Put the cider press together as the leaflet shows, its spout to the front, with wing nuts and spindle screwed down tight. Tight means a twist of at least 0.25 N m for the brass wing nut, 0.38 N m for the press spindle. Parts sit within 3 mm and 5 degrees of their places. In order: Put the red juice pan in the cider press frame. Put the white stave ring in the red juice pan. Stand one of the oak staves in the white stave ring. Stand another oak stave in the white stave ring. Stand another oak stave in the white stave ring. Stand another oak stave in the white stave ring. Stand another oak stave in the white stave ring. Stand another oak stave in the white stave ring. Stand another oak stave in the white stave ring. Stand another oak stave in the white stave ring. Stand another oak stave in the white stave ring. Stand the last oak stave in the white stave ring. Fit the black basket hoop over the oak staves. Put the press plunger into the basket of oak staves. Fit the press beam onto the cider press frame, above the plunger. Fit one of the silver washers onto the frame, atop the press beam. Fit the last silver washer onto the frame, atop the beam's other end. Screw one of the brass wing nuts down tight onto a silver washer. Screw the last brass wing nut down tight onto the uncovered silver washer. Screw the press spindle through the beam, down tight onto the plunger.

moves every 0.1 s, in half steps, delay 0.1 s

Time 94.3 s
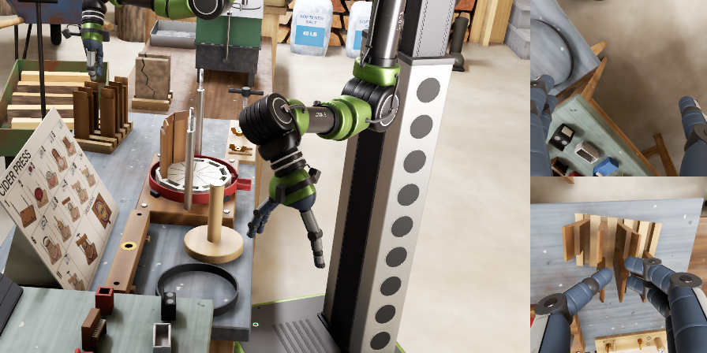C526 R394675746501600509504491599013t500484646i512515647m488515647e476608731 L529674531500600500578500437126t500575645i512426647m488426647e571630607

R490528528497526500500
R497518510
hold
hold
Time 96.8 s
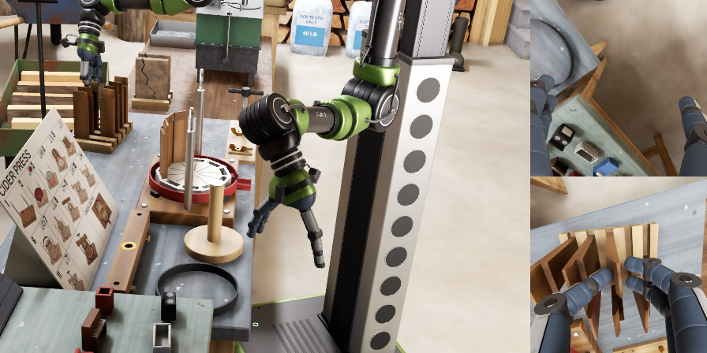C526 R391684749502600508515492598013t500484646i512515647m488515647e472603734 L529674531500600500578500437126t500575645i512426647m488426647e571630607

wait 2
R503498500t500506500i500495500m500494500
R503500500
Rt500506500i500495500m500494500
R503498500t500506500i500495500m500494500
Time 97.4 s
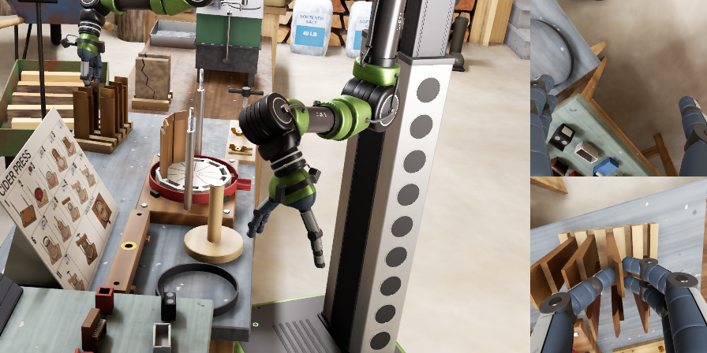C526 R391684749502600508515492598005t500489646i512511647m488511647e472603735 L529674531500600500578500437126t500575645i512426647m488426647e571630607

R503496500t500502499i500499499m500498499
R503494500t500511494i500492496m500491495
R503482500t500520489i500485493m500484492
R501464498t500525485i500480490m500480489
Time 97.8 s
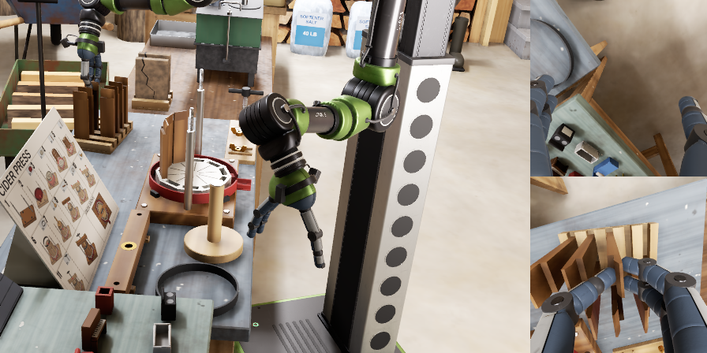C526 R391684749502600508515492598001t500491645i512510646m488509647e472604734 L529674531500600500578500437126t500575645i512426647m488426647e571630607

R496444502502500504500m500480490
R486426501504500508500t500523487
R465414494507502516500
R446410480509504523500
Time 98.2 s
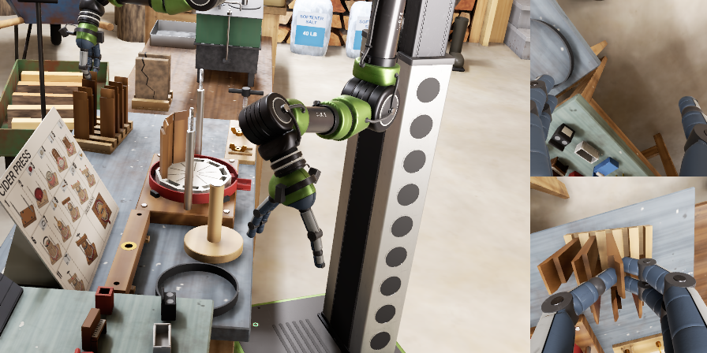C526 R388673750497599510516491598001t500492645i512510646m488509646e474606733 L529674531500600500578500437126t500575645i512426647m488426647e571630607

R440420450505504525500
R449432418499504526500
R471448389494502516500
R495460373489500507500
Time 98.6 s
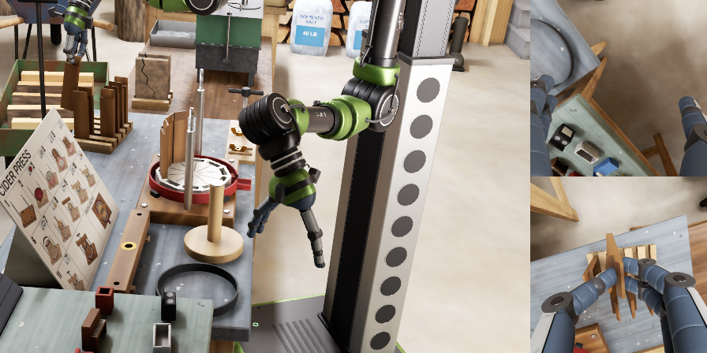C526 R379662739485598511519492598001t500492645i512510646m488509646e475608728 L529674531500600500578500437126t500575645i512426647m488426647e571630607

R528474364491500492500
R559486362493498484500
R585494365497498479500
R603500369500496479500
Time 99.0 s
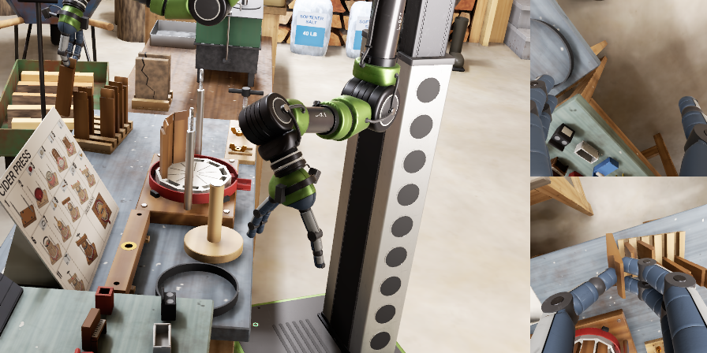C526 R386659716491599507518494598001t500492645i512510646m488509646e480613719 L529674531500600500578500437126t500575645i512426647m488426647e571630607

R614502371501496483500
R618504372502494486500
R623506373
R623506373501494493500
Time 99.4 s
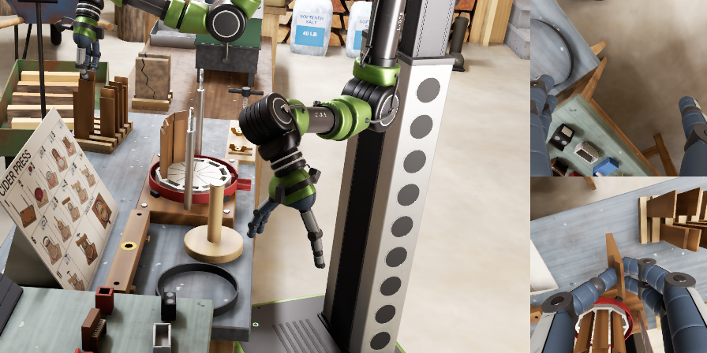C526 R405659695499600508515492599001t500492645i512510646m488509646e493621711 L529674531500600500578500437126t500575645i512426647m488426647e571630607

R624506375
R623506376497494497500
R624506377496494499500
R626506379497494500500
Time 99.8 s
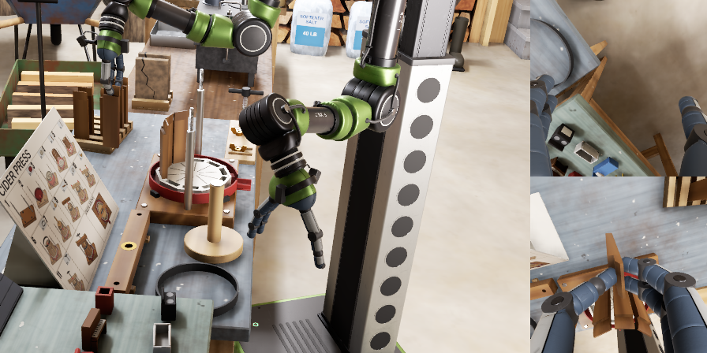C526 R425661674500600508512492599001t500492645i512510646m488509646e508627706 L529674531500600500578500437126t500575645i512426647m488426647e571630607

R629506381496494502500
R634508391494494500500
R643512411496492499500
R651516433498490499500
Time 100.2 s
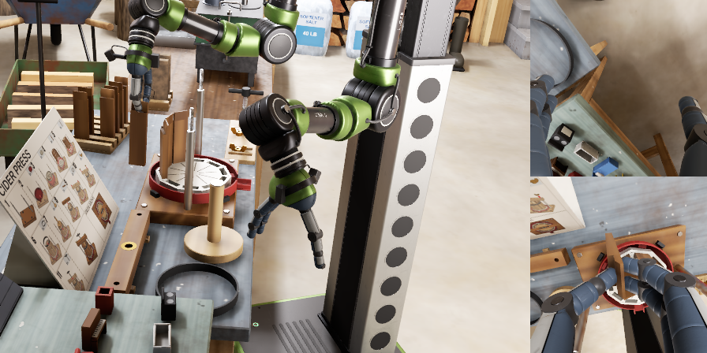C526 R444662657499600507509493599001t500492645i512510646m488509646e519629706 L529674531500600500578500437126t500575645i512426647m488426647e571630607

R649524461503490497500
R637528480503490497500
R606526493503492497500
R575522498503494497500
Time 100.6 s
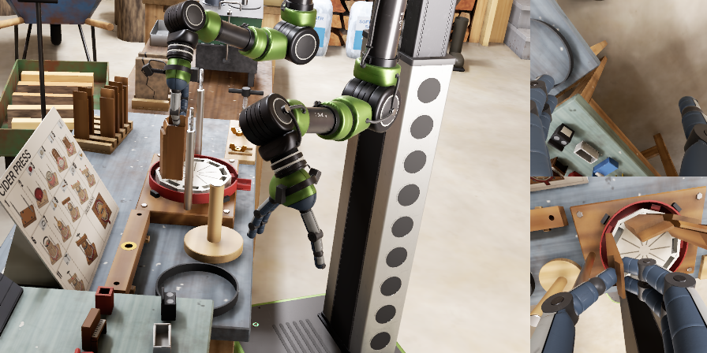C526 R469666650499600509503491600001t500492645i512510646m488509646e536630714 L530674531500600500578500437126t500575645i512426647m488426647e571630607

R541514501
R520506501501498498500
hold
hold
